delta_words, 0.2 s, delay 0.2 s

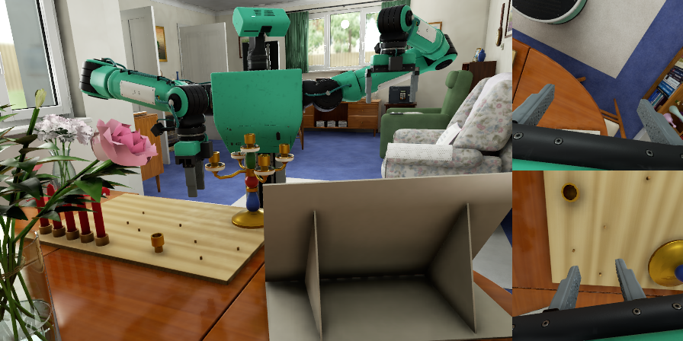R -156 258 824, 0 100 1, 16 -1 99, 46. L 380 83 1042, 0 100 0, 99 0 -10, 110. Base. Camera 427, -1 26 97, 100 5 0

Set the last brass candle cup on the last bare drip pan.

R left 73 down 56 near 9 ccw 22 L right 0 B500500500
